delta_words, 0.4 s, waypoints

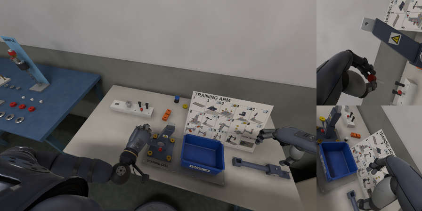R 390 449 188, 0 100 0, -43 0 90, 70, tips 15 4 124, 24 89 126, 7 89 125, -10 40 66, -22 39 59. L -72 564 339, -10 54 84, -66 59 -46, 11, tips 15 -33 124, 24 -59 125, 6 -58 126, -10 -43 56, -22 -42 51. Base. Head 19 48. Camera 790, 0 75 66, 100 0 0

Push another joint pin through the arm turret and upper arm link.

R right 0t500500500i500500500m500500500r500500500l500500500 L right 41 down 59 near 84 tipaway 21 cw 14 close 11t501488496i498506498m500506497r500500500l500500500 B500500500 E500500
